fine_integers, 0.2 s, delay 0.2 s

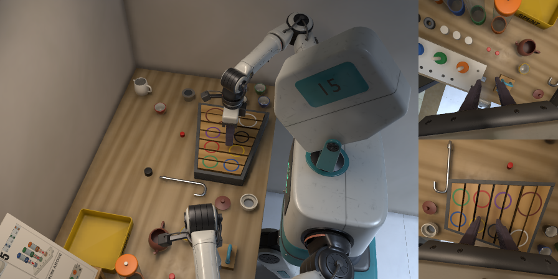R 336 -271 81, 1 1 -100, 5 -100 -1, 44. L 329 219 138, 0 0 -100, 52 -86 0, 41. Base. Camera 231 609 1159, 13 -62 -78, -98 -19 -1
33645,-27078,8143,-31348,-797,-102,4424,32935,21935,13802,-30258,-8402,-57,4096,0,0,0

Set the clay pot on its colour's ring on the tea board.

37038,-18180,9874,-30917,-5548,-50,8224,32986,21991,13762,-30267,-8403,-40,4096,2,0,4
